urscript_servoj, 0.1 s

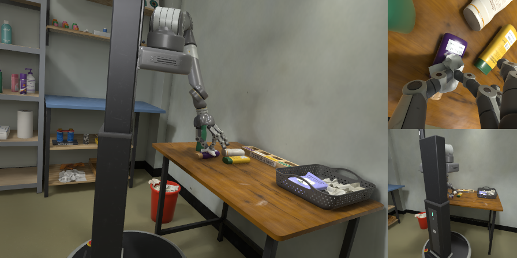R joints -75 72 -24 128 -6 -24 121, 363 198 821, 31 -9 -95, 77 -56 31, 0, tips 0 -11 176, 30 95 177, 0 11 180, -30 95 177. Torso joints 968. Base. Camera -46 -1096 1162, 23 95 -19, 97 -21 13
servoj([-1.3164, 1.2616, -0.4260, 2.2345, -0.1090, -0.4238, 2.1056])
rq_move(255)
set_thumb([0.000, -0.011, 0.176])
set_index([0.030, 0.095, 0.177])
set_middle([0.000, 0.011, 0.180])
set_ring([-0.030, 0.095, 0.177])
set_torso([0.968])
set_base([0.000, 0.000, 0.0000])

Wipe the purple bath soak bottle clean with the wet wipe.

servoj([-1.2073, 1.2088, -0.3794, 2.1900, -0.2849, -0.2908, 2.0331])
set_thumb([0.000, 0.009, 0.167])
set_index([0.030, 0.094, 0.177])
set_middle([0.000, -0.021, 0.162])
set_ring([-0.030, 0.094, 0.177])
set_base([0.000, 0.000, -0.0001])
